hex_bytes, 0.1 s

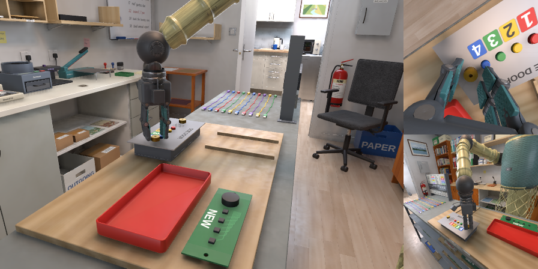R -126 272 761, 0 100 0, 92 0 40, 37. Camera 367, 1 34 94, 100 -3 0

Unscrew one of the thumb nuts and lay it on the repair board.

8067FC80C800800800AA4
